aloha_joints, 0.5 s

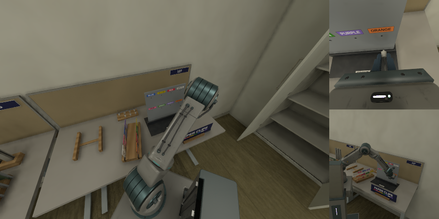R joints 115 45 18 97 54 28 -106, 53 -635 160, 48 -47 -75, -70 -71 -1, 14. Torso joints 610. Base. Head -69 43. Camera -47 72 787, 26 -69 -68, -94 -35 0
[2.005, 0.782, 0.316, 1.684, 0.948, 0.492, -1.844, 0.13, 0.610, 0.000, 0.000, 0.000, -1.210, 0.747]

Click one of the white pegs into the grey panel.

[1.931, 0.780, 0.269, 1.639, 0.913, 0.501, -1.751, 0.07, 0.610, 0.000, 0.000, 0.000, -1.207, 0.747]
